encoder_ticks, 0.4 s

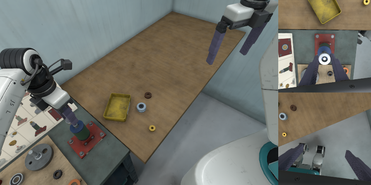R joints 151 27 -122 87 -39 97 -133, 410 -161 316, 0 0 -100, 0 -100 0, 128. L joints 144 64 -130 90 -69 100 150, 432 427 196, 0 0 -100, -77 -64 0, 35. Torso joints 306. Base. Camera 95 249 658, 61 -16 -78, -31 -95 -6
3765,2358,655,3033,1604,3151,531,128,3687,2772,566,3077,1268,3184,3759,35,306,0,0,2048

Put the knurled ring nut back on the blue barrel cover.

3766,2358,655,3032,1605,3152,531,128,3636,2806,588,3114,1231,3153,3775,1,306,0,0,2048
